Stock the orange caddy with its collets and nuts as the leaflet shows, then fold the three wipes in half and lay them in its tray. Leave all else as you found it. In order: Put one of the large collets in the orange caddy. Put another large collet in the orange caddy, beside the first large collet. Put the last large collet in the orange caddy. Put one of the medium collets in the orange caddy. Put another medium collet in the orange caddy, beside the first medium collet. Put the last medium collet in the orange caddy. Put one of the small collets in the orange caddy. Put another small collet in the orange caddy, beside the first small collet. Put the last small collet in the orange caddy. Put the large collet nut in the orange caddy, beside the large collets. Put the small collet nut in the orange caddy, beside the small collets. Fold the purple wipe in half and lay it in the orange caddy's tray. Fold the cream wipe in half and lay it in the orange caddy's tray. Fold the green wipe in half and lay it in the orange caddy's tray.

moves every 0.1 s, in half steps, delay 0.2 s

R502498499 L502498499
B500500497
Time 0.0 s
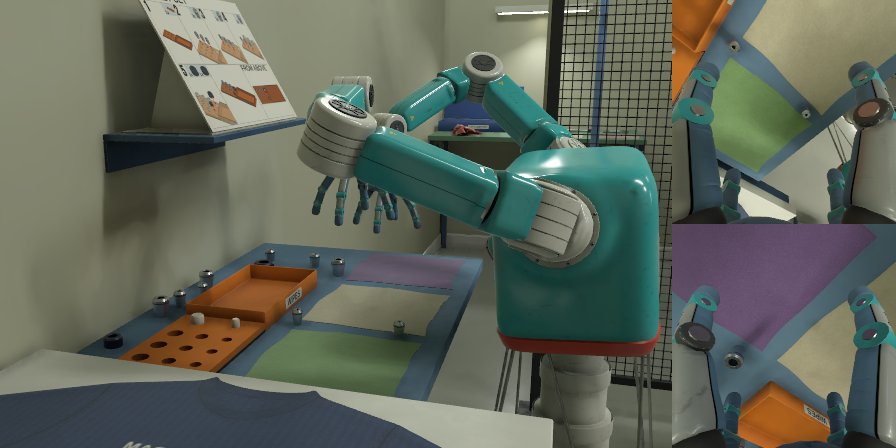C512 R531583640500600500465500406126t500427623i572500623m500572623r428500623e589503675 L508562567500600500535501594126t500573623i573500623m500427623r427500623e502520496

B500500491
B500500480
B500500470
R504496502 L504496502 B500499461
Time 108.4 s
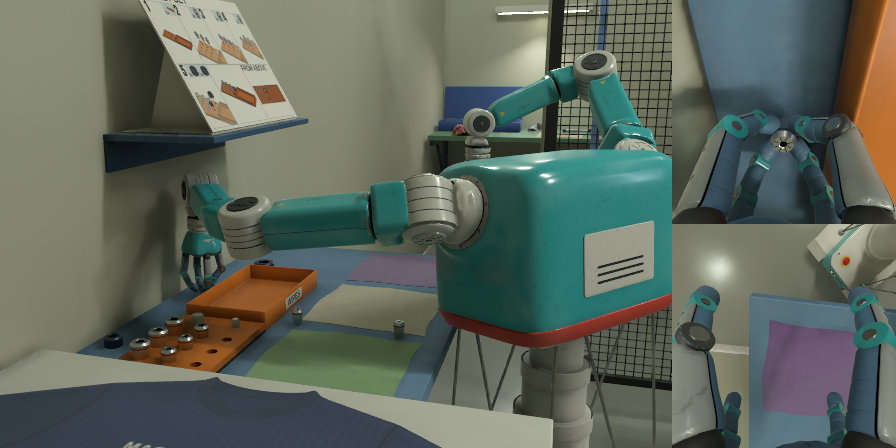C512 R588583674500600499417500444126t500427623i572500623m500572623r428500623e656503668 L428612613496600502589503545015t500514622i514500622m500486623r486500622e463564548

L502460496
L505452492
L515458476
L525466458
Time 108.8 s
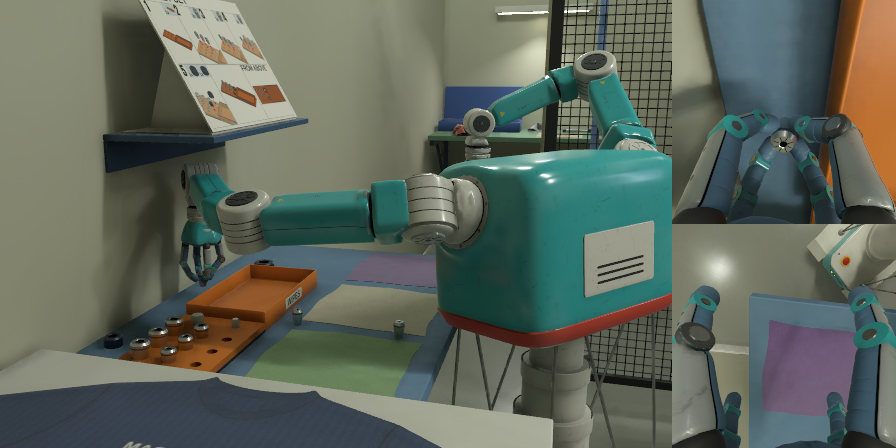C512 R588583674500600499417500444126t500427623i572500623m500572623r428500623e656503668 L428605613496600502589503545015t500514622i514500622m500486623r486500622e462562548

L532480442
L537492436
L540498432
L540496432t500492496i490501495m500512494r511501495
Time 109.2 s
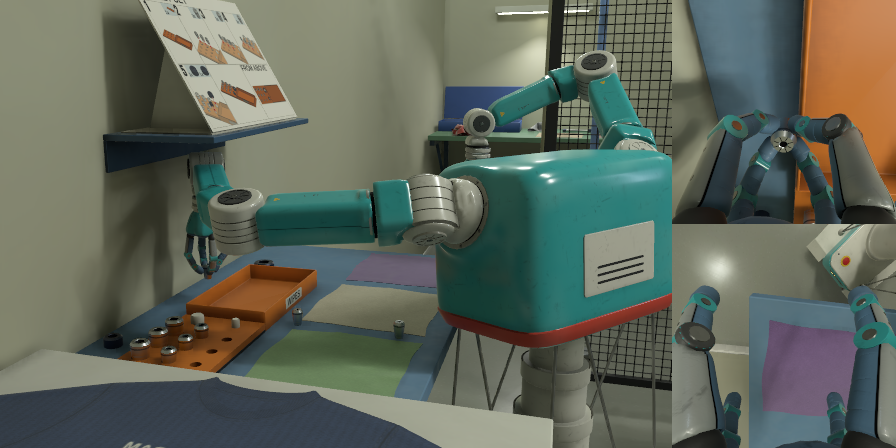C512 R588583674500600499417500444126t500427623i572500623m500572623r428500623e656503668 L435600601496600502589503545015t500514622i514500622m500486623r486500622e460559533

L540496432
L538498433
L538498433
L539496435
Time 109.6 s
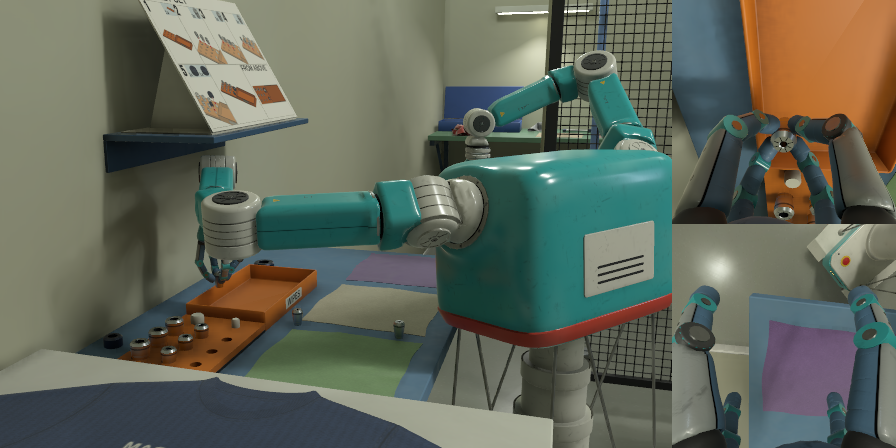C512 R588583674500600499417500444126t500427623i572500623m500572623r428500623e656503668 L442600588496600502589503545015t500514622i514500622m500486623r486500622e460557519

L537496431
L534498431
L529498427i490501495r511501495
L524498426i490501495r511501495
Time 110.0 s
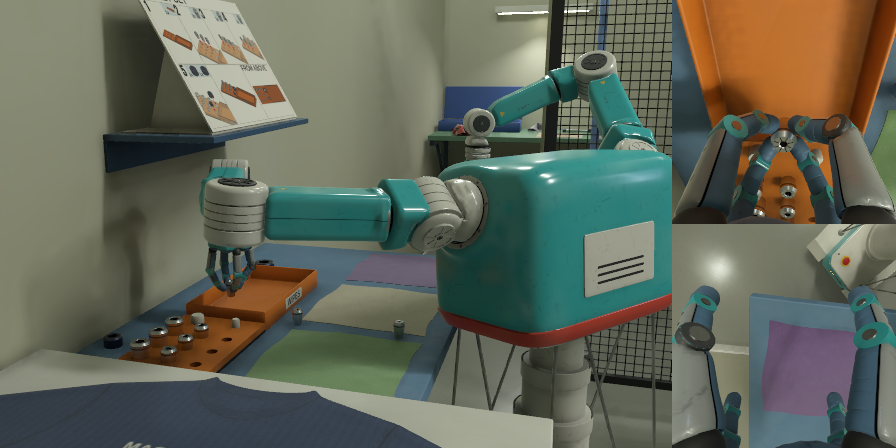C512 R588583674500600499417500444126t500427623i572500623m500572623r428500623e655503668 L450600573496600502589503545015t500514622i514500622m500486623r486500622e464548503

L517498425498500501500i490501495r511501495
L508500426i490501495r511501495
L499502425i490501495r511501495
L491500423i490501495r511501495
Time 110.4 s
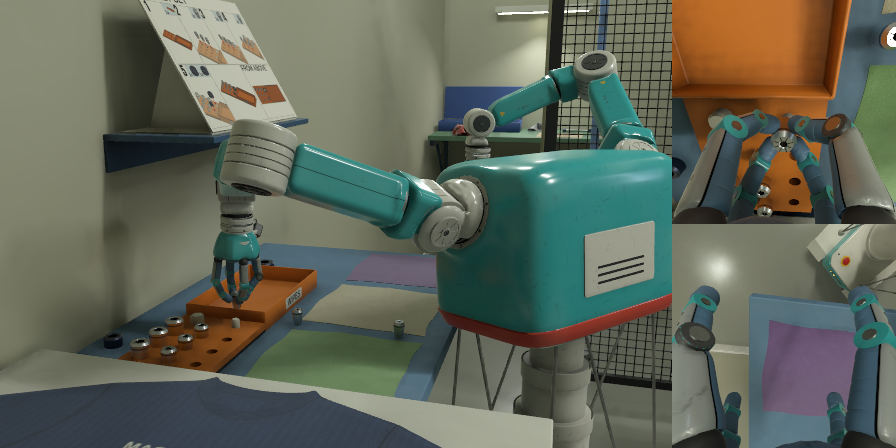C512 R589583674500600499417500444126t500427623i572500623m500572623r428500623e655503668 L454600557495600501589504545015t500514622i514500622m500486623r486500623e474527491

L485500424i490501495r511502495
L481500425i490502495r511502495
L477500427i490502495r511502494
L477502427i490502495r511502494
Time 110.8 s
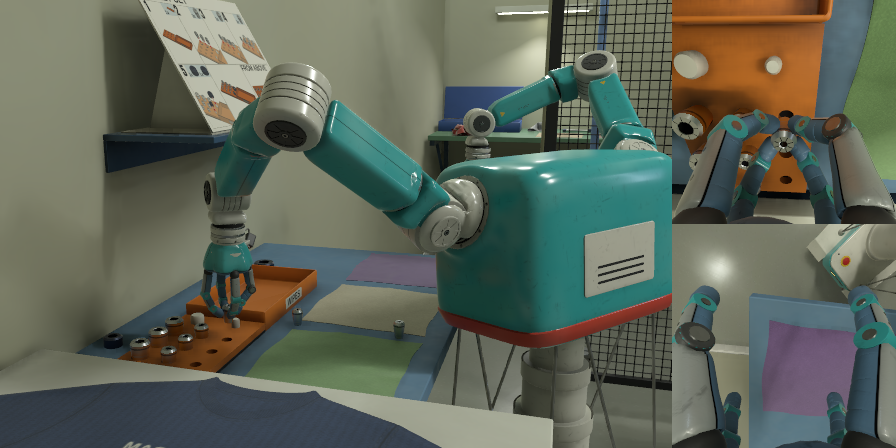C512 R589583674500600499417500444126t500427623i572500623m500572623r428500623e655503668 L452601541496600501589503545015t500514622i514500622m500486623r486500623e487510489

L479504430i490502496r511502495
L480502435i490502495r511502495
L483502444i490502495r511502495
L486502452i490502495r511502495
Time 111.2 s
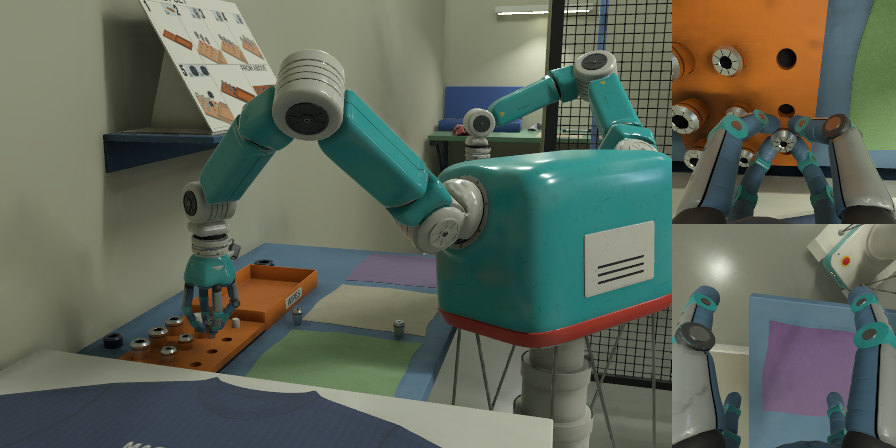C512 R589583674500600499417500444126t500427623i572500623m500572623r428500623e656503668 L447602525496600502589503545015t500514622i514500622m500486623r486500623e493505487

L490502462i490502495r511502494
L491502470i490502495r511502494
L494500480i490502495r511502494
L497498488i490502495r511502494
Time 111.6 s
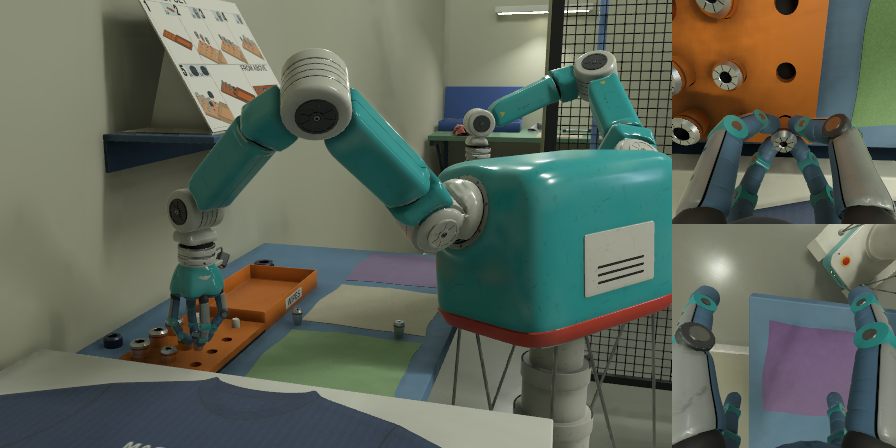C512 R589583674500600499417500444126t500427623i572500623m500572623r428500623e656503668 L444603516496600502589503545015t500514622i514500622m500486623r486500623e495505485

Li490502495r511502494
L501498497i490502495r511502495
Lt500491495i490502495r511502495
Li490502495r511502495
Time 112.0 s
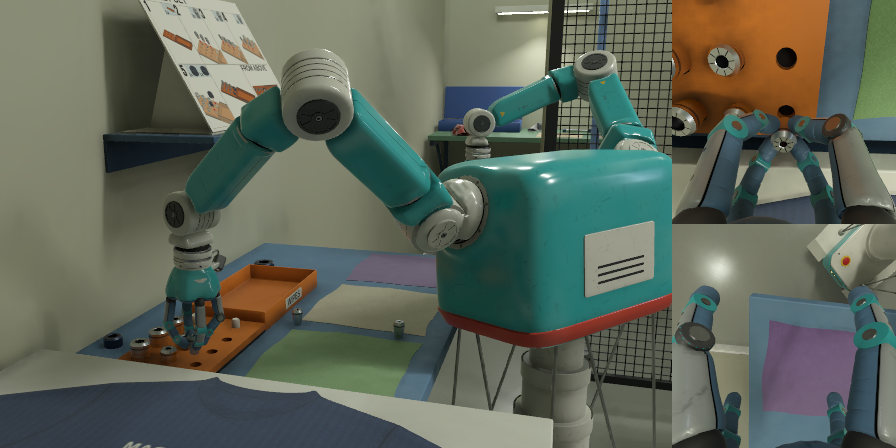C512 R589583674500600499417500444126t500427623i572500623m500572623r428500623e656503668 L443603513496600501589503545015t500514622i514500622m500486623r486500622e495505485

Li490502495r511502494
Li490502495r511502494
L500502500i490502495r511502494
L501506502i490502495r511502495
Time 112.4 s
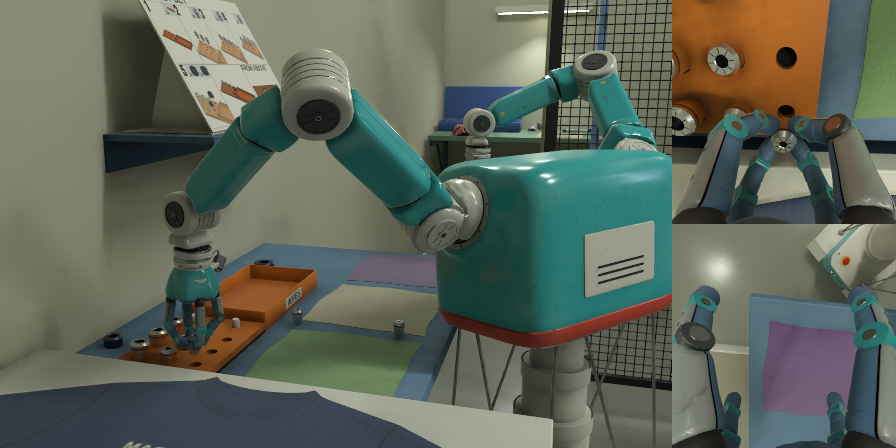C512 R589583674500600499417500444126t500427623i572500623m500572623r428500623e656503668 L443603513496600501589503545015t500514622i514500622m500486623r486500622e495505485

L502506499i490502495r511502495
L502506499i490502495r511502495
L502508499i490502495r511502495
L502508499i490502495r511502494
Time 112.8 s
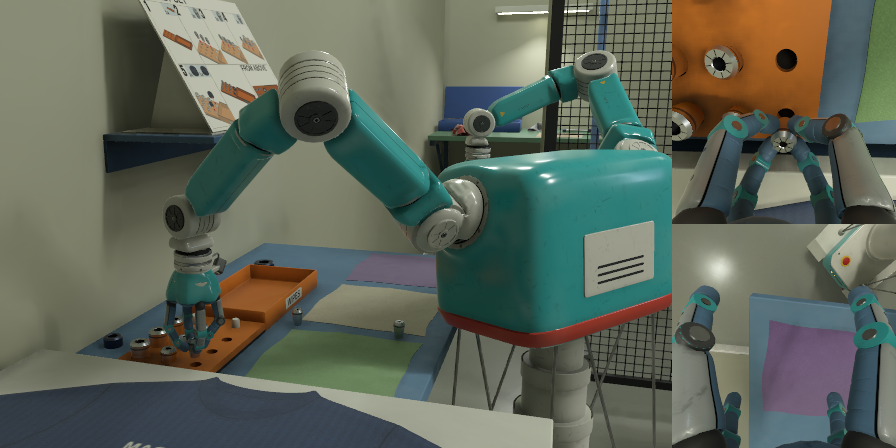C512 R589583674500600499417500444126t500427623i572500623m500572623r428500623e656503668 L443605513496600501589503545015t500514622i514500622m500486623r486500622e494506485

L500508500i490502495r511502494
L500508500i490502495r511502494
L500508500i490502495r511502495
L502506499i490502495r511502495
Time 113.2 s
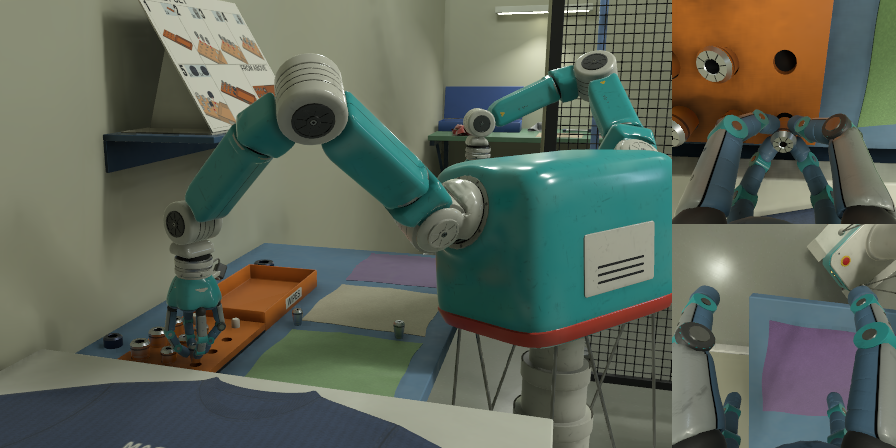C512 R589583674500600499417500444126t500427623i572500623m500572623r428500623e656503668 L443607514496600501589503545015t500514622i514500622m500486623r486500622e493507485

L502506499i490502495r511502495
L502508499i490502496r511502495
L500508500i490502496r511502495
L500508500i490502495r511502494
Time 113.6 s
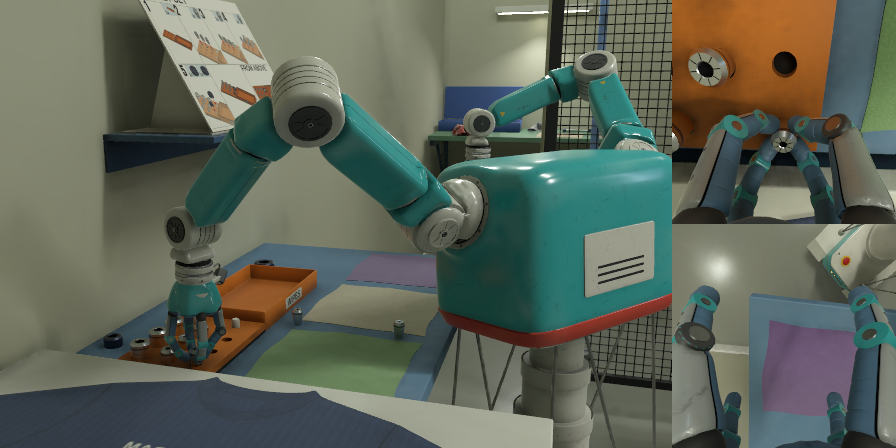C512 R589583674500600499417500444126t500427623i572500623m500572623r428500623e656503668 L443610514496600501589503545015t500514622i514500622m500486623r486500622e492508485

L501506497i490502495r511502495
L501504497i490502495r511502495
L502496499t500492496i490502495r511502495
Li490502495r510502495
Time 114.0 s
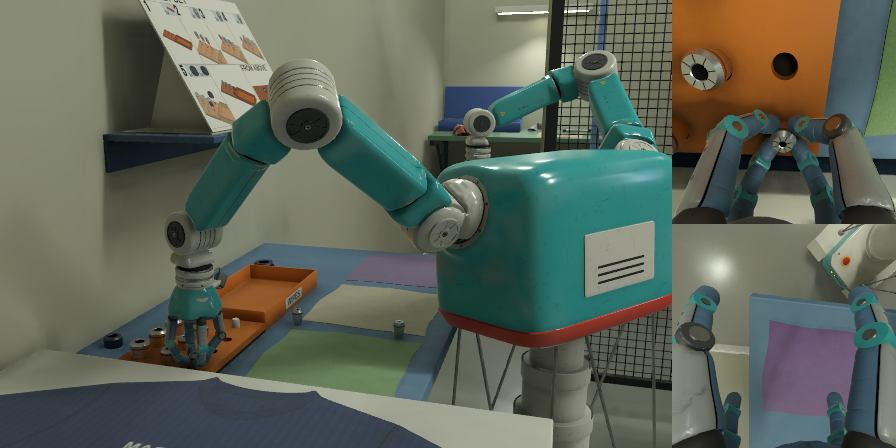C512 R589583674500600499417500444126t500427623i572500623m500572623r428500623e656503668 L443611514495600501589504545015t500514622i514500622m500486623r486500622e491508485

L500498500t500491496i490502495r511502495
Li490502495r511502495
Li490502495r511502495
Lt500491495i490502495r511502495
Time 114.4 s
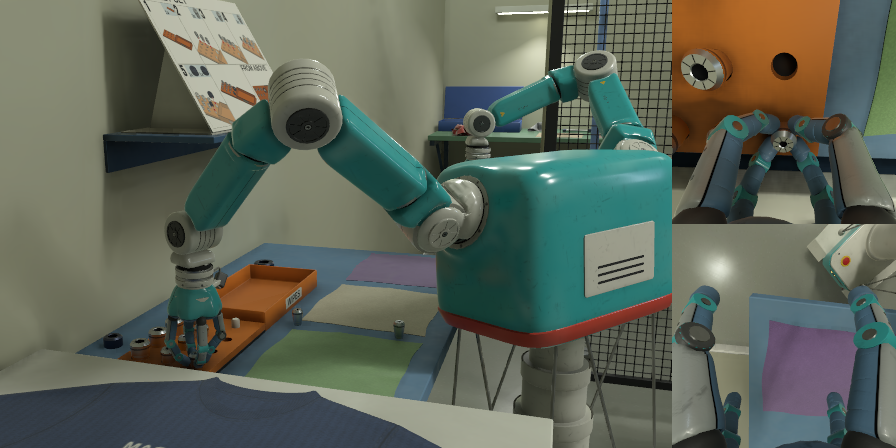C512 R589583674500600499417500444126t500427623i572500623m500572623r428500623e656503668 L443611514496600501589503545015t500514622i514500622m500486623r486500622e491508485

Lt500495498i495501498m500506498r506501498
Lt500501500i499500500m500501500r501500500
Lt500502500i501500500m500499500r499500500
Lt500503500i502500500m500498500r497500500
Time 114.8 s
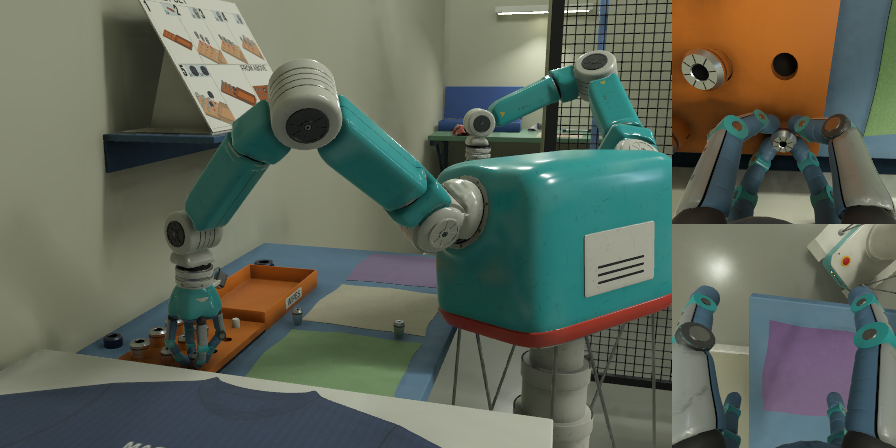C512 R589583674500600499417500444126t500427623i572500623m500572623r428500623e656503668 L443611514496600501589503545016t500515623i515500623m500485623r485500623e491508485

Lt500503500i504500500m500496500r496500500
Lt500507500i507500500m500493500r492500500
Lt500508500r491500500
Lt500508501i505500500r492500501
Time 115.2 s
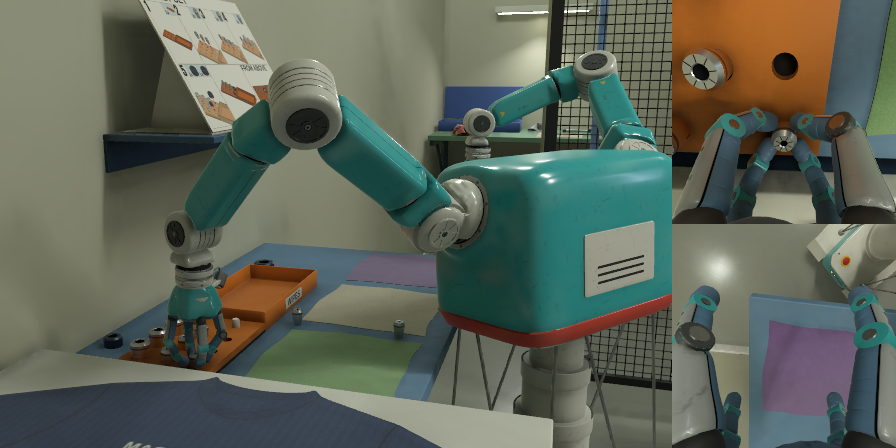C512 R589583674500600499417500444126t500427623i572500623m500572623r428500623e656503668 L443611514496600501589503545022t500517622i518500623m500482623r483500622e491508485

Lr494500501
Lt500504501r495500501
Lm500499500
Lt500502500i499500500m500501499r498500500
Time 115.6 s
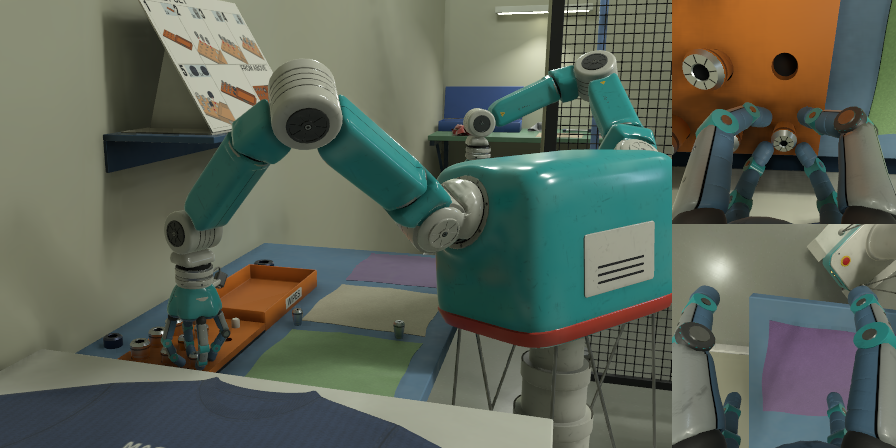C512 R589583674500600499417500444126t500427623i572500623m500572623r428500623e656503668 L443611514496600501589503545034t500525623i523500623m500477623r476500623e491508485

Lt500496499i494500498m500506498r506500499
Lt500491497i489500495m500511495r512500496
Lt500490497i488500495m500512495r514500495
Lt500502501i505500502m500494502r497500501
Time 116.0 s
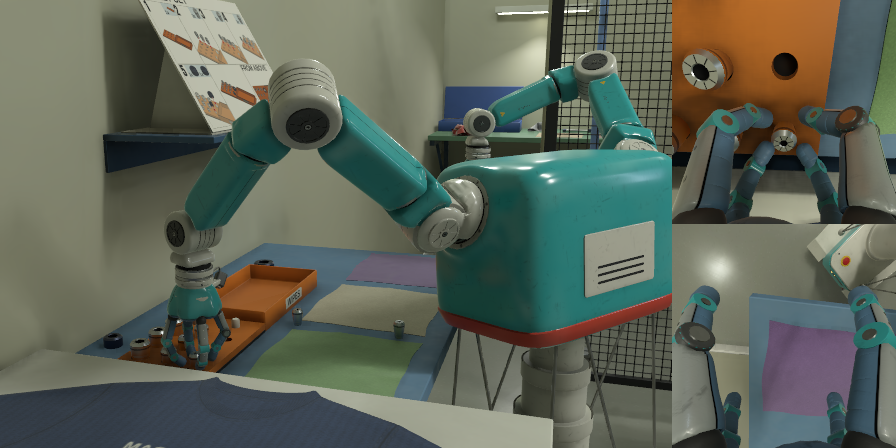C512 R589583674500600499417500444126t500427623i572500623m500572623r428500623e656503668 L443611514496600501589503545031t500524622i520500622m500480622r477500622e491508485

Li510500504m500490504
L502496499i511500504m500489504r491500504
L502492499i505500501m500495501r496500501
L502488499i501500500m500499500r498500501
